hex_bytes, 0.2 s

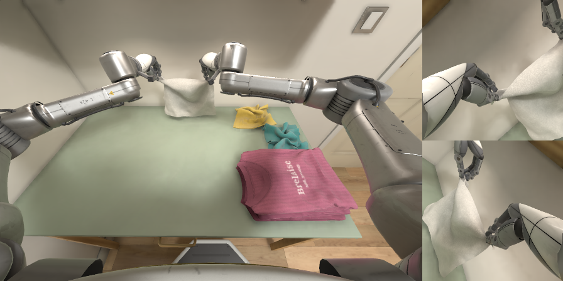R -10 317 653, 1 87 50, -62 -39 69, 0, tips 17 44 135, 25 56 136, 3 54 135, -11 51 131. L -248 318 655, 0 87 50, -18 49 -85, 0, tips 18 -49 134, 24 -67 134, 7 -63 137, -11 -60 131. Base. Head 0 49. Camera 1327, 0 76 66, 100 0 0

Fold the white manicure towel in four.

7CB8438B3800800800FFF8008008008008008008008008008008008007F57B98B8800800800FFF800800800800800800800800800800800800800800800800800
